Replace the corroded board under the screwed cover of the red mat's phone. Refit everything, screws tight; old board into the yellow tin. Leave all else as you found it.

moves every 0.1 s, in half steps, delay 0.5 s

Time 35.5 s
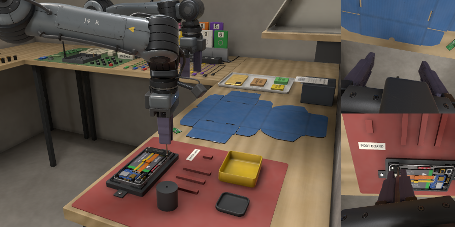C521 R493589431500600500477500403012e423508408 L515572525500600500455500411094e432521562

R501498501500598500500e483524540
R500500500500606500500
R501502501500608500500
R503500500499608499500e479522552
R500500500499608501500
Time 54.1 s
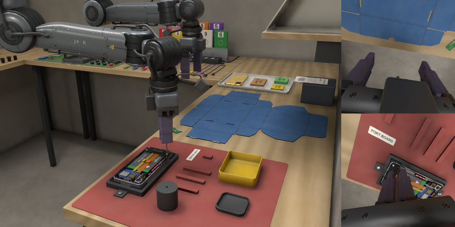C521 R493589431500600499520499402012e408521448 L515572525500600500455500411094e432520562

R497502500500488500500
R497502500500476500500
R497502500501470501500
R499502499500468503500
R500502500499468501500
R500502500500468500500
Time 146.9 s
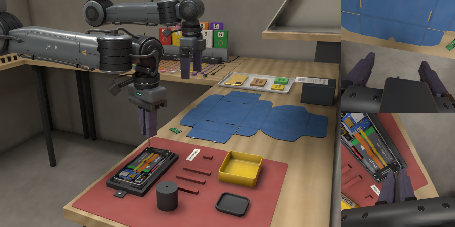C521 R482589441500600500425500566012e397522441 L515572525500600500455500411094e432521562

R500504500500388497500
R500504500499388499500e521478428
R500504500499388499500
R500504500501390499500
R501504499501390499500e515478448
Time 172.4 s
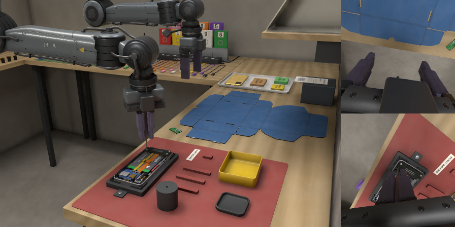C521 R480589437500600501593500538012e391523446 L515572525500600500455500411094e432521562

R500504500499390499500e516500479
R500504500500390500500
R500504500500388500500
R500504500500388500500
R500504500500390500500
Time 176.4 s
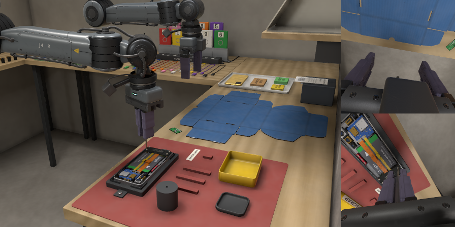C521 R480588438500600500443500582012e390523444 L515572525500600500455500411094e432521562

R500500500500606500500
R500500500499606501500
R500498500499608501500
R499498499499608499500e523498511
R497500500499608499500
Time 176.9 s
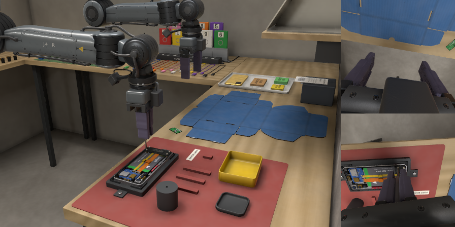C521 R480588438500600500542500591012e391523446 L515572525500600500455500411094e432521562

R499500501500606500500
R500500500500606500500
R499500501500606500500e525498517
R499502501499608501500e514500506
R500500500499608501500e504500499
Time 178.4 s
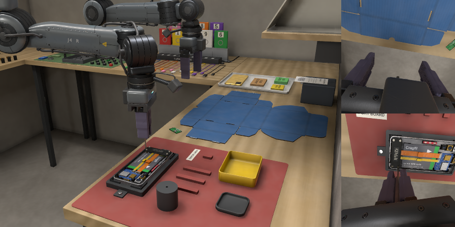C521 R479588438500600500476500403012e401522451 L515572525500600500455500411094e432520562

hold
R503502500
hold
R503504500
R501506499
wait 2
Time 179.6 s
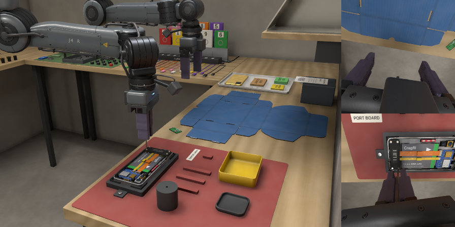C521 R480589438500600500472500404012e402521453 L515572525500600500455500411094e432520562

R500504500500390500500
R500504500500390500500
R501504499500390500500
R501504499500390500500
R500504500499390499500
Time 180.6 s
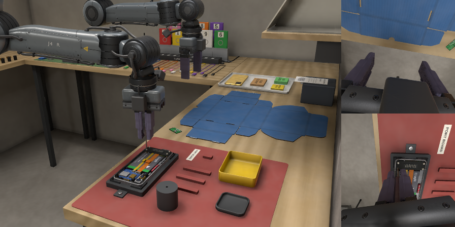C521 R480589438500600500599500486012e392522446 L515572525500600500455500411094e432520562

R501504501500388500500
R501504501500390500500
R501504501499390499500
R500504500499390499500
R500504500500390500500e520500480
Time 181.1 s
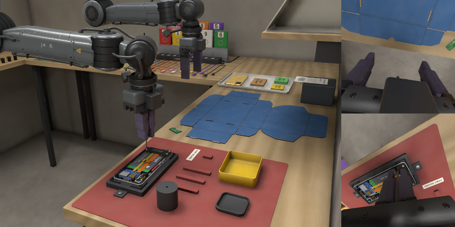C521 R480589438500600500562500579012e391522445 L515572525500600500455500411094e432520562

R500504500500390500500
R500504500500390500500
R500504500500390500500
R500504500500390500500
R499504501499390499500
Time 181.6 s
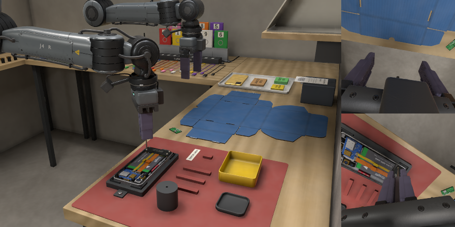C521 R480589438500600500463500593012e392522442 L515572525500600500455500411094e432520562

R500504500500390497500
R500504500501390499500e524488442
R500504500500390500500
R500504500499390499500
R500504500499390499500e517478432
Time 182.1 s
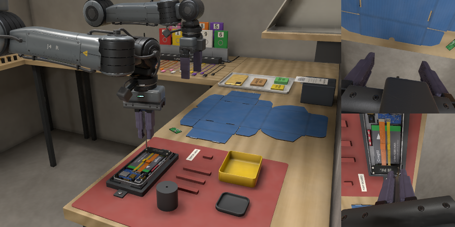C521 R480589438499600500401499514012e400522437 L515572525500600500455500411094e432521562

R500504500500390500500
R501504499500390500500
R501504499501390499500e513476450
R501504499500390497500
R501504499499390499500
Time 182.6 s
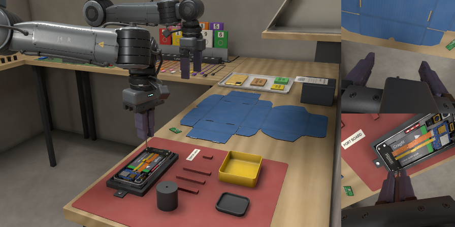C521 R480589438500600500438500421012e407518422 L515572525500600500455500411094e432521562

R501504499500392500500e517478466
R501504499500410500500
R500504500500434500500
R500504500500464500500
hold
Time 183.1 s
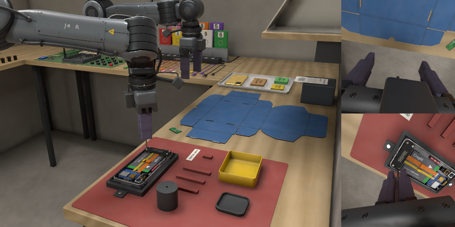C521 R479589438500600500527500404012e412512408 L515572525500600500455500411094e432521562

hold
R500496500500506497500
R500490500500512497500e500494494
R501484499500508500500e510490490
R503484497500506500500e513488487
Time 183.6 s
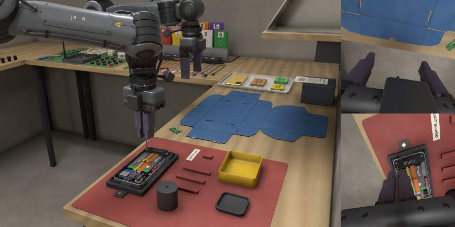C521 R480589438499600500584500446012e416507402 L515572525500600500455500411094e432521562

R503486492500526500500e514482480
R504488484501552501500e520472472
R506488480501576501500e524464467
R506490477500596500500e525458463
R508492469500606500500e525452460
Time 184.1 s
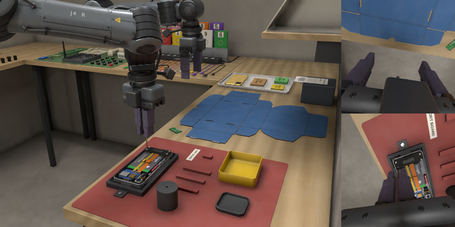C521 R480587437500600500581500441012e417506400 L515572525500600500455500411094e432521562

R513492453500606500500e513466470
R515492448500606500500e500480480
R514494449501606501500e497486486
R515494448500606500500e493494490
R517494443500606500500
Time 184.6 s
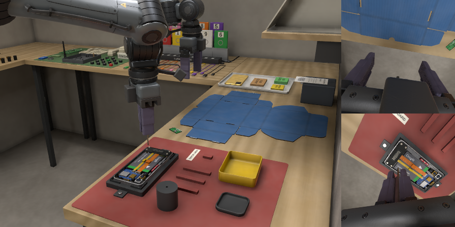C521 R481584433500600500527500404012e422498393 L515572525500600500455500411094e432521562

R515494442500606500500e494492489
R515494445500606500500e499490490
R517492446500606500500
R514496449500606500500
R514498449500606500500
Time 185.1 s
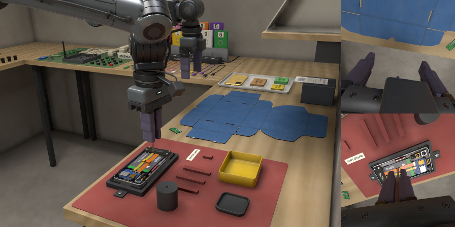C521 R485582418500600500432500427012e423492387 L515572525500600500455500411094e432521562

R514496452500606500500
R513498459500606500500
R508504469500606500500
R506506475500606500500
R507506473499606499500
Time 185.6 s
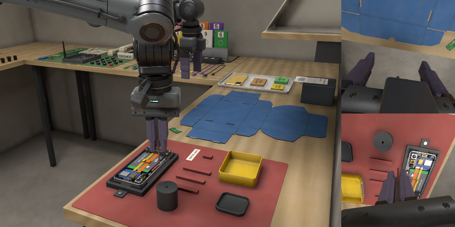C521 R490580403500600501402500520012e421491385 L515572525500600500455500411094e432521562

R507506476499606499500
R506506483500602497500
R504508484500584500500
R503508483500562500500
R504502490499534499500
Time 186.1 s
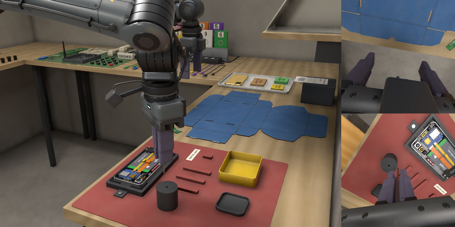C521 R492581394501600501457500590012e420494388 L515572525500600500455500411094e432521562

R500500497500512500500
hold
hold
hold
hold
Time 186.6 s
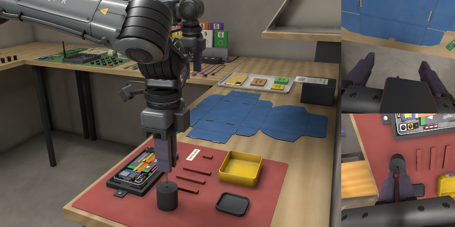C521 R494583388502600499543500590012e420498391 L515572525500600500455500411094e432521562

hold
R500506500
R497514500
R497514500
R499512501
R500506500
hold
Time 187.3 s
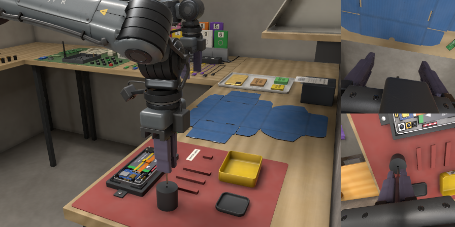C521 R494583388502600499545500589012e420498392 L515572525500600500455500411094e432521562

hold
R500518500
R500534500
R500534500
R500526500
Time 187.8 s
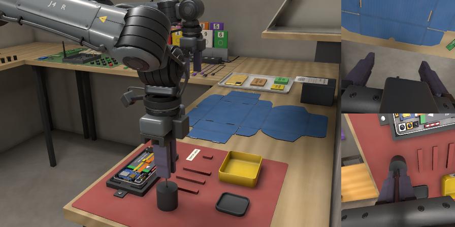C521 R493586388501600499545500589012e420499392 L515572525500600500455500411094e432521562

R500514500
hold
hold
R500500500500500500524
hold
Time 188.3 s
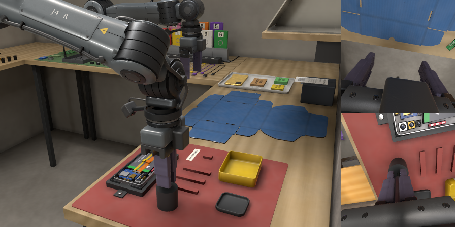C521 R493592388501600499545500589012e421499394 L515572525500600500455500411094e432521562

hold
hold
hold
hold
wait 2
R500484500500500500526
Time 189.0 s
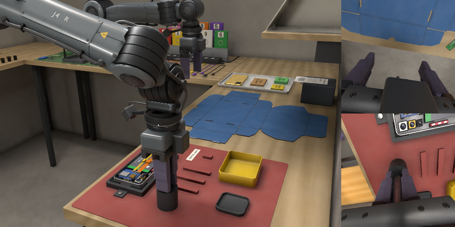C521 R493593388502600499545500589026e421500394 L515572525500600500455500411094e432521562

R500462500
R500438497
R500422500
R503418500e506468469
R503420500501500501500e517434443
R500436500501500504500e518426442
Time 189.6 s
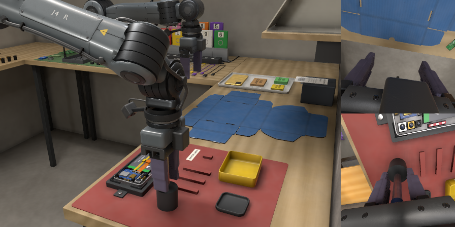C521 R493590388502600499545500590036e421500394 L515572525500600500455500411094e432521562

R496458499e515442459
R496480501e507468479
hold
hold
hold
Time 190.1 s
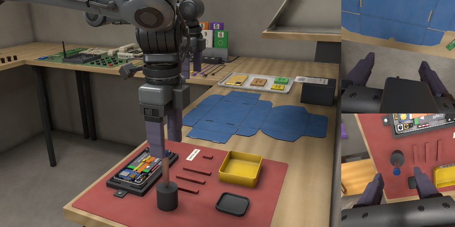C521 R494569388502600499544500590062e421491385 L515572525500600500455500411094e432520562

hold
B503495500
B510486500
B518475500
R501496493500500500500 B525465500
R500498497 B530457501
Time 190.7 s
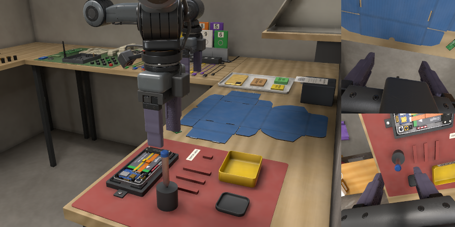C521 R493566388500600499545500589062e423483380 L515572525500600500455500411094e432521562

B533453501
B534452500
B533453500
B530458500
B525465500
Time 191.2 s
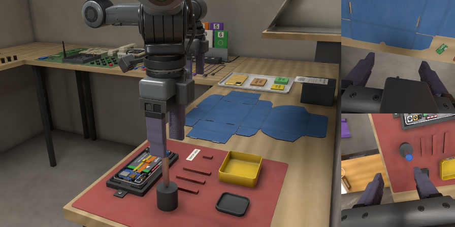C521 R495566376500600500545500590062e425483368 L517572513500600500455500411094e434521550

B518475500
B510486501
hold
hold
hold
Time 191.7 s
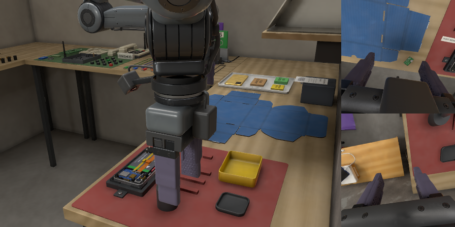C521 R500565344500600500544500590062e429484336 L521572481500600500455500411094e438521519

hold
hold
hold
hold
R499502501
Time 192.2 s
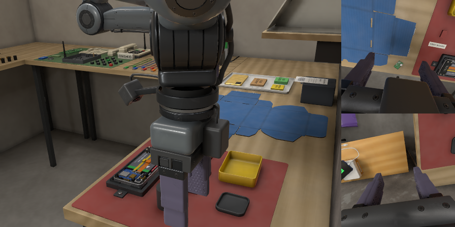C521 R501566336500600500544500590062e431484328 L522572473500600500455500411094e440521510

R494508511506504500500
R487516524511512500500
R479524535517518500500
R472530545521524501500
R465534555528530503500e463536514
R460534562533534504500e455540517
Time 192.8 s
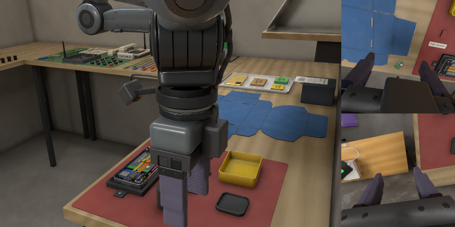C521 R501566337500600500545500589062e431484328 L522572473500600500455500411094e440521510

R455534568535540507500e446538517
R452530568537546509500e439538518
R449526565538548510500e432536520
R448522561540548511500e428532521
R446516554540550514500e425528524
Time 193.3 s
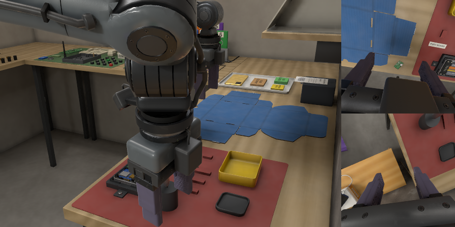C521 R494574349501598521564483575062e424490330 L522572473500600500455500411094e440521510

R446510545538550516500e424522525
R448506538535550516500e424516525
R449502528534546517500e425512524
R453500518533542516500
R456496513528538514500
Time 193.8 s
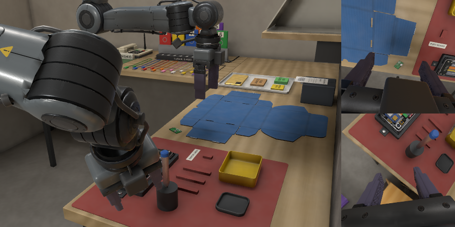C521 R480581367509585553591471531062e407500335 L522572473500600500455500411094e440521510

R459494507524534513500
R465496501520530511500
R472496500516524510500
R479496499513518507500
R486496500508510506500
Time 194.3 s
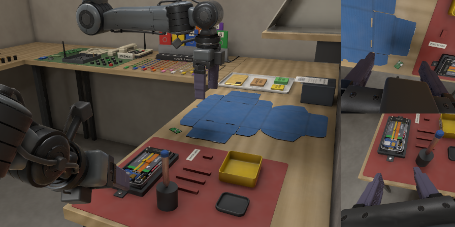C521 R466582375525567570597485480062e387504342 L522572473500600500455500411094e440521510

R492498500504504501500
hold
R500500500500500500500
hold
hold
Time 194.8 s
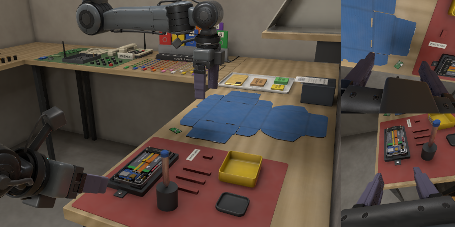C521 R458581376536558573590499457062e374503346 L522572473500600500455500411094e440521510

hold
R507504516500500500528 L487506487500500500460
R517510534 L473514473500500500460
R528516559 L456526456500500500460
R538518578 L443532441
R544520589 L435536432
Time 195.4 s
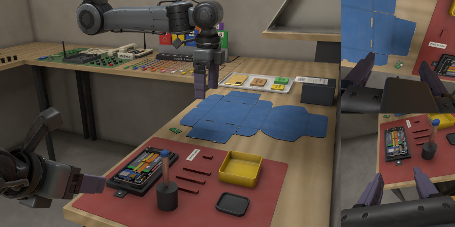C521 R457580376536557573590500456062e373503346 L522572473500600500455500411094e440521510

R548522593 L429540426499500501460
R548524593e534536559 L429540424499500501460
R547524595e535536569 L431540425500500500461
R547524595e537530565 L434536431
R545522591 L441532438
